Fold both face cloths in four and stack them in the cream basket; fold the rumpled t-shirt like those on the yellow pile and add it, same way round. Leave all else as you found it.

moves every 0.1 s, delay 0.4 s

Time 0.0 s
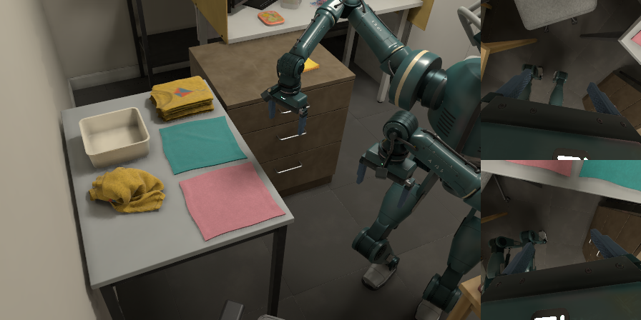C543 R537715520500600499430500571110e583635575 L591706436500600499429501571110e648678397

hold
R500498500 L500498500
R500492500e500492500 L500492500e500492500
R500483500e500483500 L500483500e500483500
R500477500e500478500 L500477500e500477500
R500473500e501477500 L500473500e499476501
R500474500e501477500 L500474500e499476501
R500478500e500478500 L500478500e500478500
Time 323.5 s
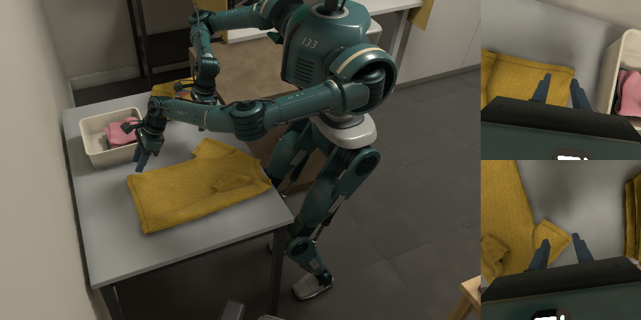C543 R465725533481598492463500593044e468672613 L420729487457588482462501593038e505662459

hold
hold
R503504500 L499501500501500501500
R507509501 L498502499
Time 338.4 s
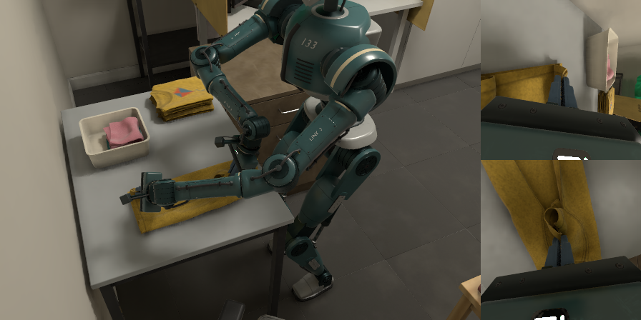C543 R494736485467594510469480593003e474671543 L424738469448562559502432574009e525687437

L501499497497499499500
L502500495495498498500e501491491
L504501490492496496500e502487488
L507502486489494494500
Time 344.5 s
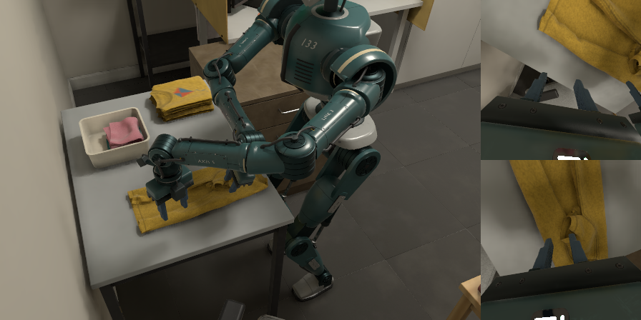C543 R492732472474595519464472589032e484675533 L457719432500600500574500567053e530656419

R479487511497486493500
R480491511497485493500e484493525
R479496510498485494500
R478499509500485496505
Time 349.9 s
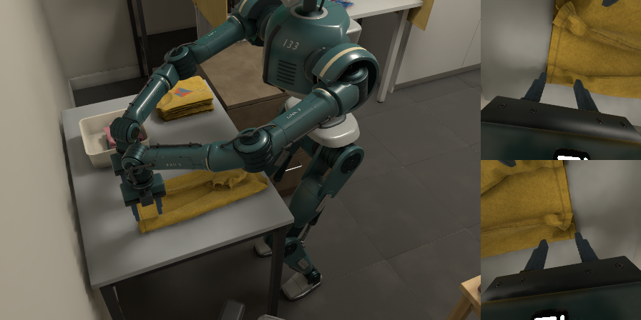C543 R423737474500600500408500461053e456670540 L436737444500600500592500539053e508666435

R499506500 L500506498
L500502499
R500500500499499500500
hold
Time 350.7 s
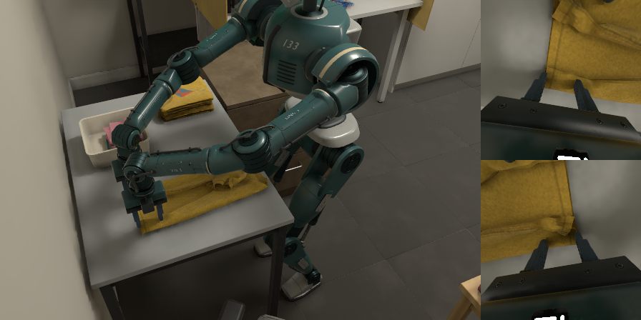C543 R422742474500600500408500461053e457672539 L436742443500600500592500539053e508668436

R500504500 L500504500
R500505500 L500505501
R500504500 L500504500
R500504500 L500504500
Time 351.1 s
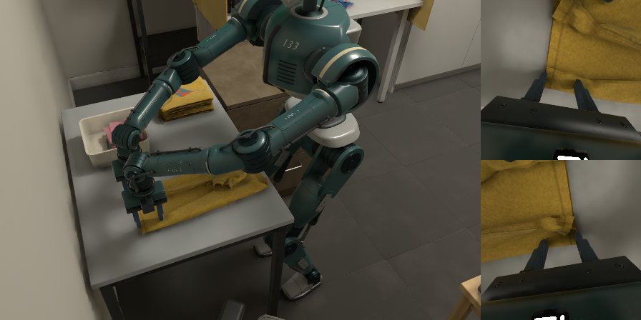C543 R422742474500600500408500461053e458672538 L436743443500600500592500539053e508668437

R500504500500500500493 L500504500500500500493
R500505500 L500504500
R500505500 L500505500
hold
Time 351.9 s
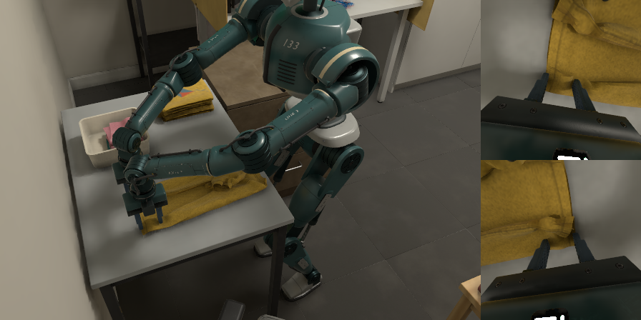C543 R422745473500600500408500461046e459673537 L436745443500600500592500539046e507670438

R500505501500500499493 L500505500500500500493
hold
hold
hold
R500505501501500500493 L500504500501500500493
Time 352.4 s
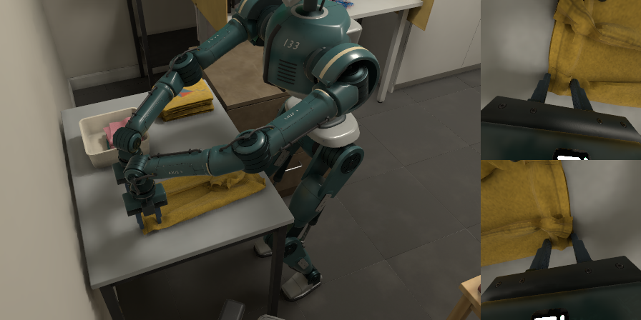C543 R422745473499600500408499461039e459673537 L436745443500600500592500539040e507670438

hold
L500505499500500500500
hold
R500504501500501499493 L500505500500500500493
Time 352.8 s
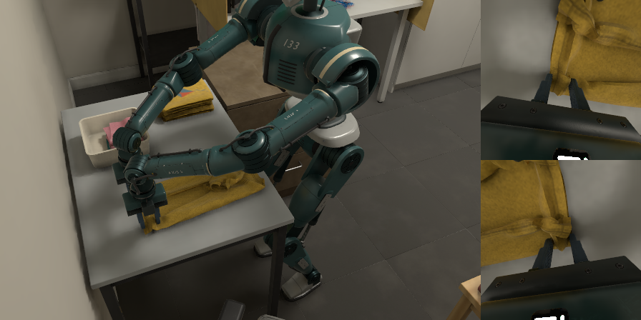C543 R422745473500600499408499461029e459673537 L436745443500600500592500539029e507670438

R500505501
hold
hold
R500505501500500500493 L500505499500500500492
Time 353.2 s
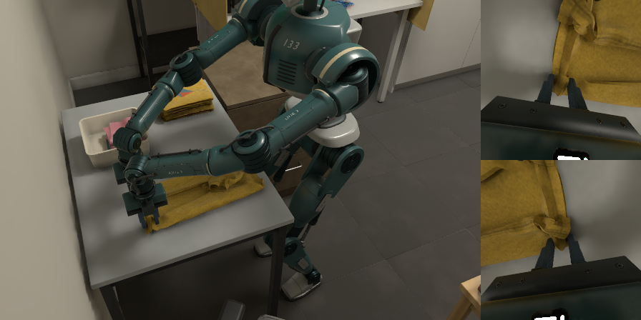C543 R422745473499600500408499461020e459673537 L436745443500600500592500539021e507670438

hold
hold
R500506501501500499500
R500506501501500499494 L501505500500500499494
R500505501
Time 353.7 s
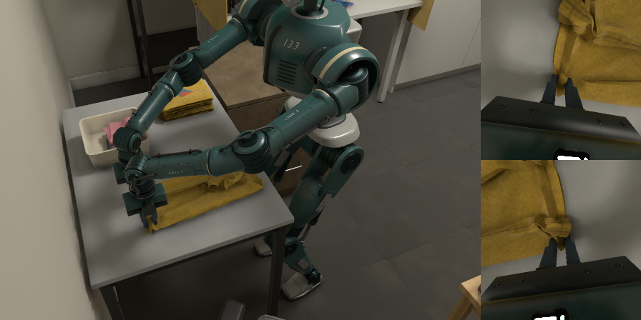C543 R422745473499600499408499461014e458673538 L435745443499600500592501539014e507670438

R500505501500500499495
R500505501500500500495
hold
hold
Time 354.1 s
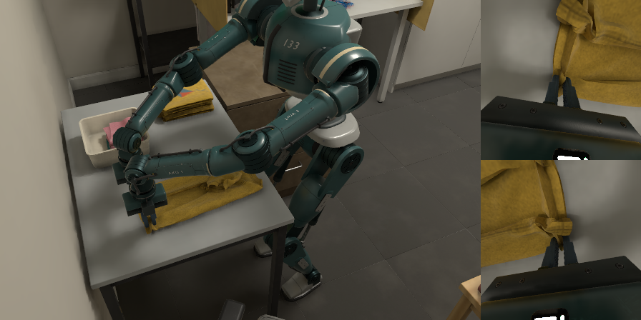C543 R422745473499600500408499461010e459673537 L436745443499600500592501539009e507670438

hold
hold
hold
hold
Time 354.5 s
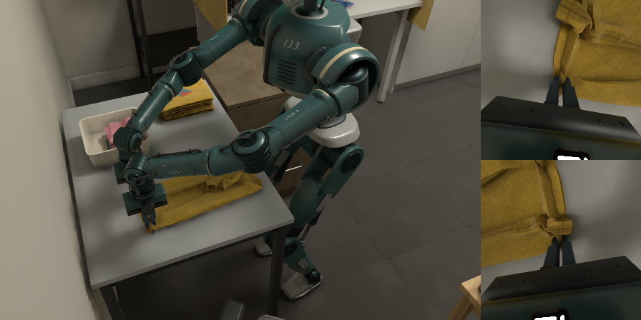C543 R422745473499600499408499461007e459673538 L436745443500600500592500539008e507670438

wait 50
R500501501 L501500500500500501500
R500496501500500501500 L501494500499500502500
R501488501499500503500 L501487500499500503500
R502481502498500505500 L502480501498500505500
R504479503498501506500 L504477502498500506500
R505479503498500505500 L505478502498500506500
R506479503498500505500 L506479502498500505500
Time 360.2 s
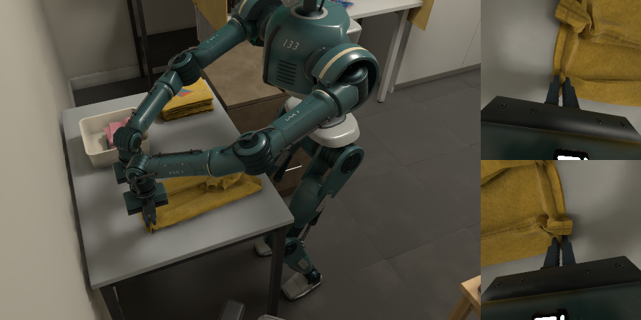C543 R423743473498600499408498461006e456673541 L436743443498600499592503539008e509668434

R507480503498500505500 L507480503498500505500
R508481504498500506500 L508481504498500505500
R508481504498500505500 L508481504498500505500e512486487
R509481505498500505500e492490513 L510481505498500505500
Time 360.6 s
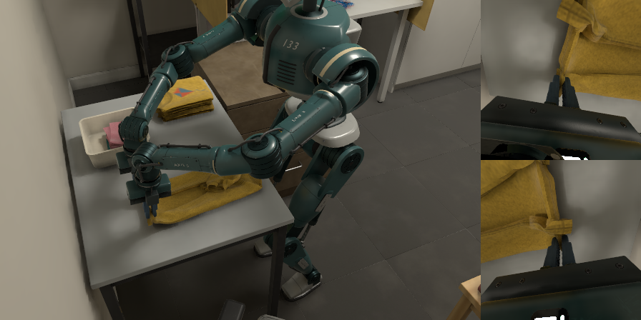C543 R424735474491600497408490461006e451671548 L437735444490599496592511539008e513664428

R511482505498500505500 L511482505498500505500
R513482505498500505500 L513483505498500505500
R514484506498500505500 L513483506498500505500
R514485507498500505500 L514484507498500504500
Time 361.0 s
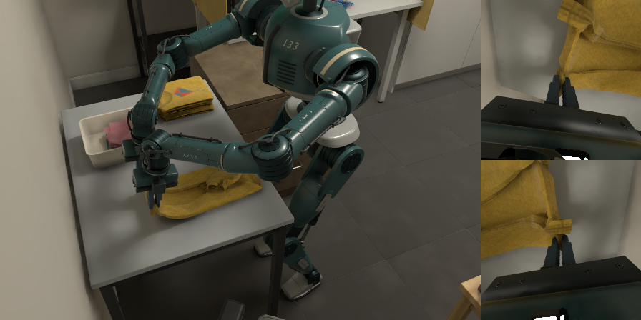C543 R427727476483598493410481462006e448668554 L440727445482598493590519538008e519659422

R514486507498500505500 L515485507498500504500
R515487507498500504500 L516488507498500505500
R515489507498500504500 L516490507498500505500
R516490507498500505500 L516490507498500504500
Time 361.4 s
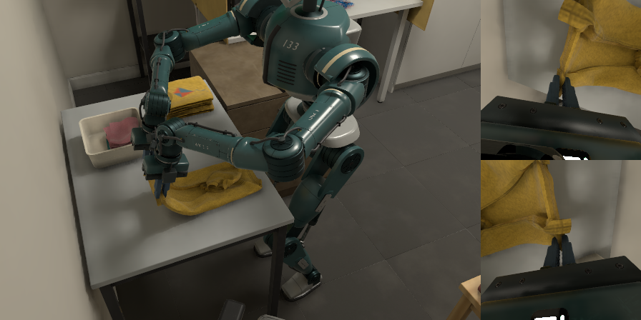C543 R433718478474596490412472463006e445664560 L446718448473596490588528537008e525654416

R517491508498500505500 L516491507498500504500
R518492508499500504500 L517492508498500504500
R518492508499500504500 L519493509498500504500
R519493509498500504500 L520494509499500504500
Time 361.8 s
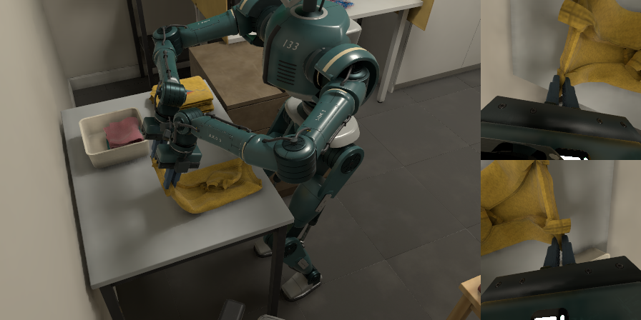C543 R440712481467594487414465464006e443662563 L453713451467593487586536537008e531652412

R519495509498500504500 L519495509499500504500
R515497508499500503500e500496499 L515496507499500503500
R511498505500500502500 L511498505499500502500
R505499503 L506500503
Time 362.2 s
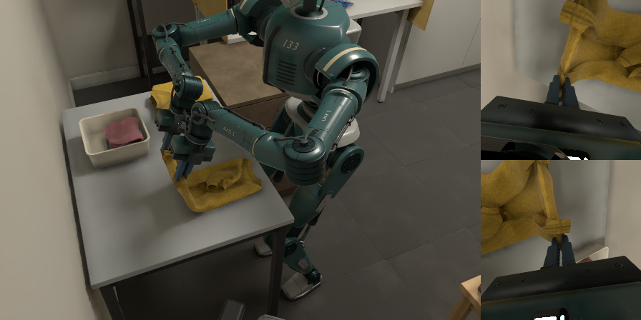C543 R448709485461591485416458464006e443662564 L461709455461591484583542536008e535652410

R502500501
hold
hold
hold
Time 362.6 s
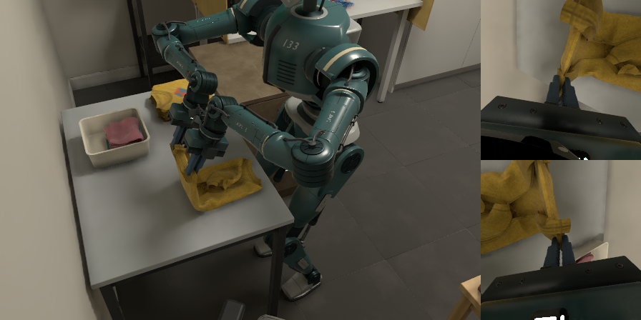C543 R454707488457589483418454465006e443661564 L467707457457588483581547535008e538652409

hold
R499500499 L499500499 B499500500
R498500497 L498500498 B497500499
R497500496499500501500 L497500496 B495500498
R496500495499499501500 L496500495500499500500 B494500497
R494500494 L495500494 B492500497
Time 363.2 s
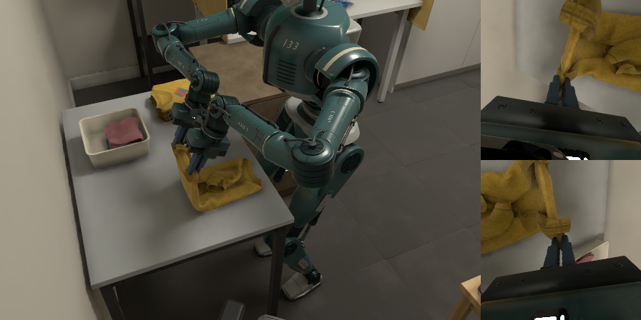C543 R454707488458589483418454465006e443661564 L467708457457589483581546535008e538652409

R493500493 L494500493 B491500497
R492499492500499500500 L493499492499499500500 B489499496
R491499490 L492499491 B488499495
R490500490500499500500 L491500491500499501500 B487499495
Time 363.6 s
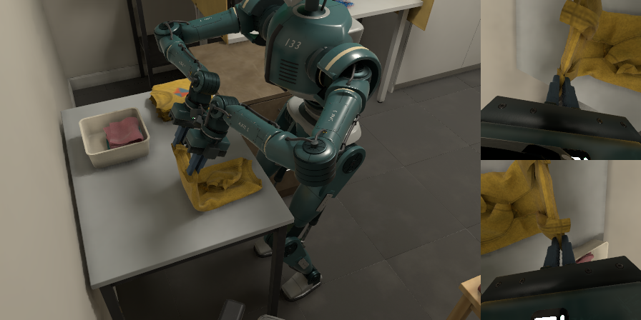C543 R454708487457589483418454465006e446661565 L467708457457589483582546535008e539652410

R490500489500499501500 L491500489e502497499 B486500494
R489500488500499501500 L491500488500498500500 B485500494
R488500488499499500500 L490499489 B484500494
R488500487499498500500 L489500489500499500500 B484499494
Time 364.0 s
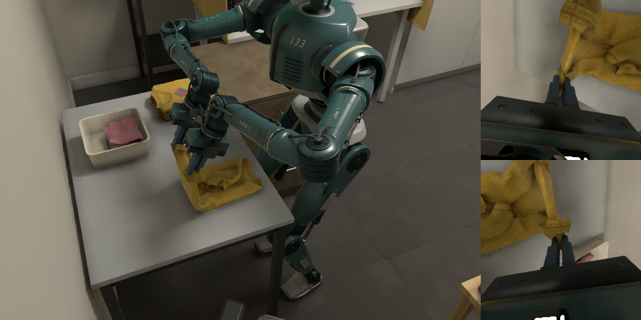C543 R454707488457589483418454465006e451660568 L467707457457588483581547535008e542652413

R488500487 L489500488500499500500 B484499494
R488500487500499501500 L489500487500499500500 B484499493
R488499487500499500500 L489500488500499501500 B484499493
R488499488500498500500 L490500488500499501500 B484500494
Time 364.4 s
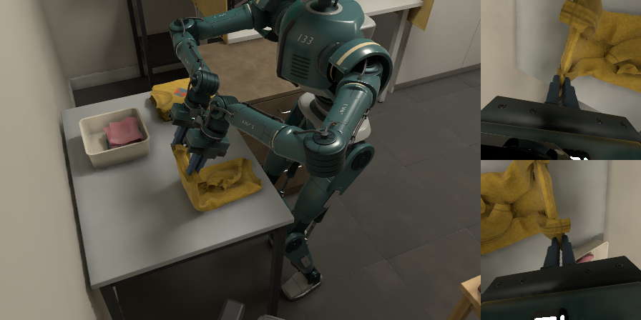C543 R454707487457589483418454465006e458660570 L467707457457589483581546535008e545651416

R489500488 L490500489500498500500 B484500495
R490500488 L491500489 B485500494
R490499489500499501500 L491500490500499500500 B486499494
R490500491 L491500491 B488499495
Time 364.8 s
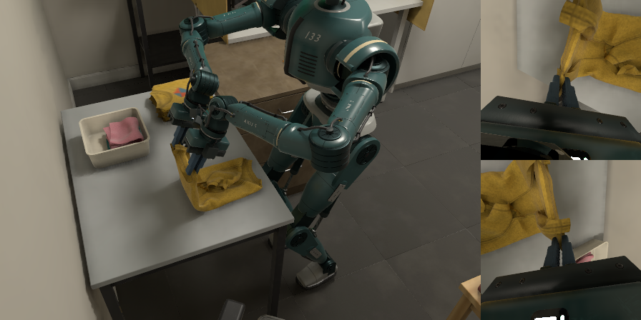C543 R453707488457589483418454465006e466659571 L467707457456588483581547535008e549651420

R491500491499499500500 L492500492500499500500 B489499496
R493500492 L494499493 B490500496
R494500493500499500500 L494500494 B491500497
R495500495 L496500495 B493500497
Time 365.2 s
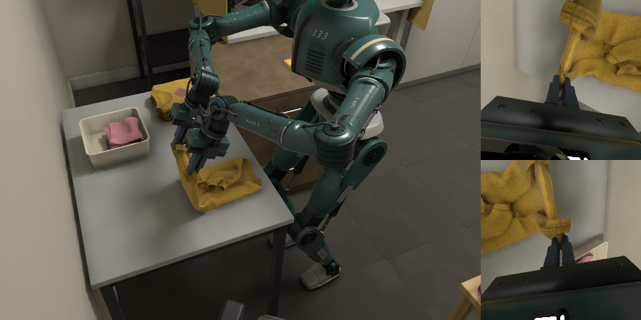C543 R453707488457589483418454465006e473659572 L467708457457589483581546535008e551651424

R496500496 L497500496500499500500 B495500498
L498500497 B497500499
R499500499 L499500499
hold
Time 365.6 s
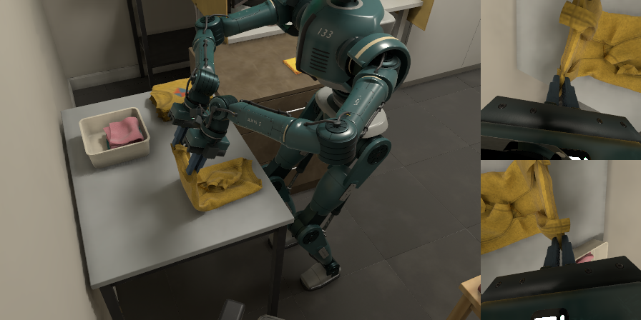C543 R453707488457589483418454465006e477659572 L467708457457589483582546534008e553652426

hold
hold
hold
R505500502499500501500 L504500502500500501500
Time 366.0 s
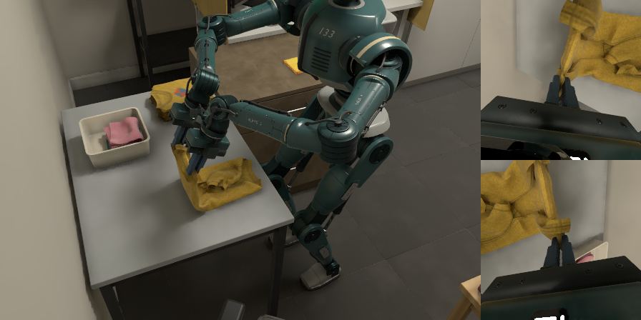C543 R453707487457589483418454465006e478659572 L467707457457589483581546535008e553652426

R510500504499500503500 L509500505499500503500
R515501507499499504500 L515500507498500504500
R518501508498499505500 L518501508498499505500
R518501509498500505500 L518502508498499505500
R519502509498500505500 L518502508498500505500
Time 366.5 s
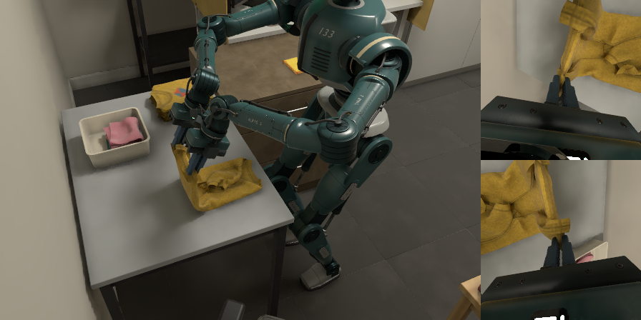C543 R455707488456588482419453466006e478659573 L468708458456588483581547535008e554652426

R518502508498499505500 L518502508498500505500
R518502508499499506500 L518503509498499505500
R518504508499500505500 L517504509498499504500
R518506508498500504500 L517506508498500504500
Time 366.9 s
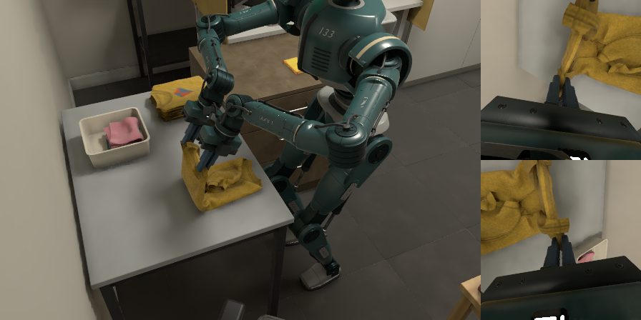C543 R462708491450584480423446466006e477661577 L475708461450584480577554534008e560653423

R517508508498500504500 L517508507499500504500
R516509509498500505500 L518510508499500504500
R516511508498500505500e501505500 L517512508498500504500
R516513508499500504500 L516512508498500505500
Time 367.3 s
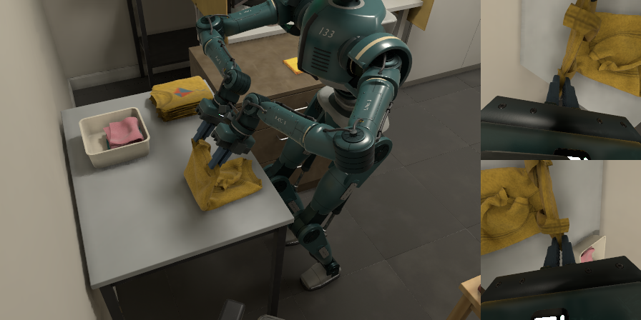C543 R470709495444580477427440467006e477663579 L483709465444580477572561533008e563656422

R515513507499500504500 L515513507498500505500e503507500
R514513507498500504500 L514514507498500504500e502510501
R514514507498500504500 L513514507498500503500e502512501
R514515506499500503500 L514515507499500503500e503512501
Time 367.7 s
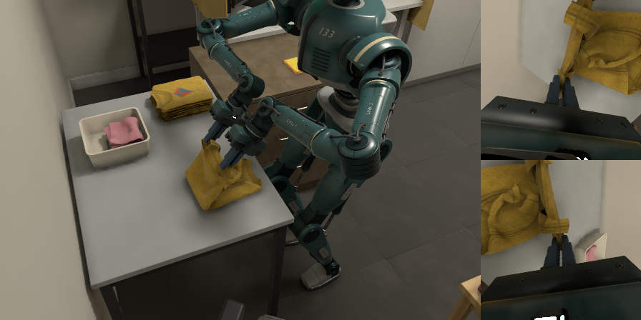C543 R476713498439575475431434469006e477665579 L490713468440576476569565532008e566659421

R513516506499500503500 L513516506499500503500
R512517506499500503500 L512517505499500502500
R510517505499500503500 L510518506499500502500
R509518505499500503500 L509518505499500503500
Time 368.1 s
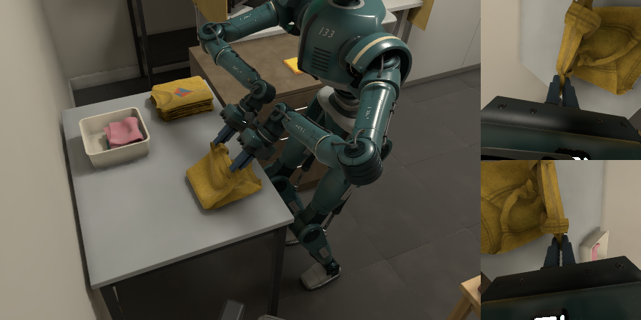C543 R483719501435571474435430471006e478669578 L496719470435571473565570530008e567663421

R508519504 L508519504
R506518503 L506518503
R504515502 L504515502
R502511502 L502511501
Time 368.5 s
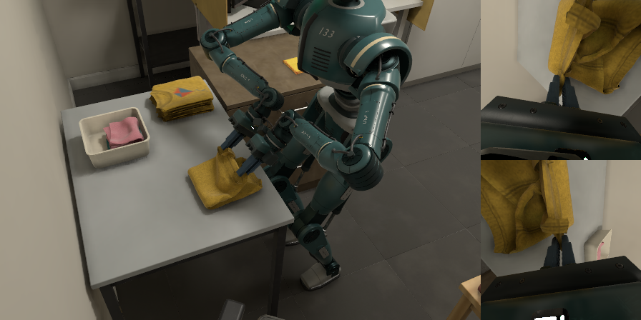C543 R488727503431567473439426472006e481675576 L501727473432568473561574529008e568670423

R501506501 L501506501
hold
hold
hold
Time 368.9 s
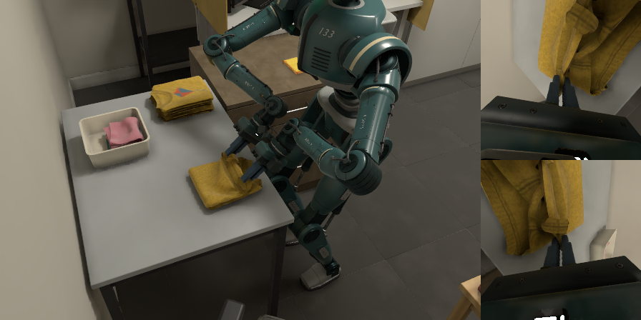C543 R491734504431567472439426472006e483679576 L504734474431567472561574528008e568674424

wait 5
R500499500 L500499500500500499497
R500499500501500499507 L500499500500500499505
R500498500501500498500 L500499500501500498500
R500498500501500497515 L500499500501500497511
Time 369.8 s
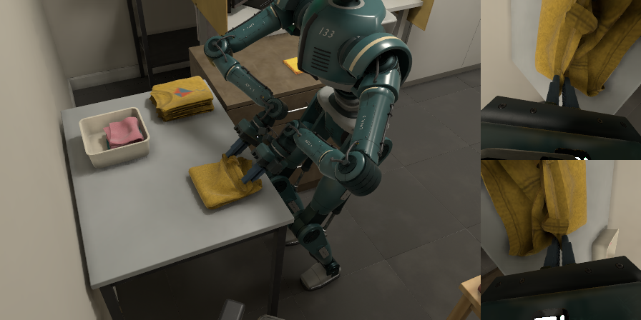C543 R491735505431567473439426472006e483679576 L504735475431567472561574528008e568675424

R501499500501499497500 L500499500501500497500
R500499500501499497506 L500499500501501497507
R500499500502500495500 L500499499502500496500
R500499500503500494505e497494502 L500500499503500494504
